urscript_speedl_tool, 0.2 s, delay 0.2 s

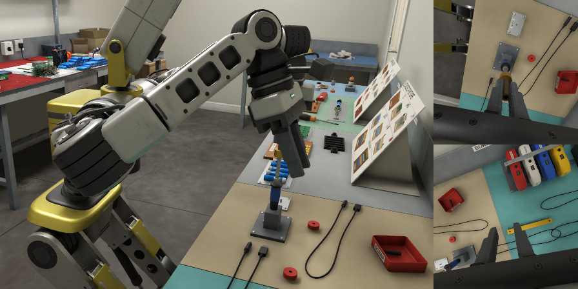R 140 240 575, 38 91 -18, -42 0 -91, 28. L 158 287 838, 0 100 0, 97 0 -24, 11. Base. Camera 517, 2 35 94, 100 -5 0

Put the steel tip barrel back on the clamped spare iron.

speedl(in_tool([0.000, 0.000, 0.000, 0.00, 0.00, 0.00]), a=5) # right
rq_move(191) # right
speedl(in_tool([0.001, 0.000, 0.016, 0.00, 0.00, -0.02]), a=5) # left
rq_move(255) # left
set_base([0.000, 0.000, 0.00])
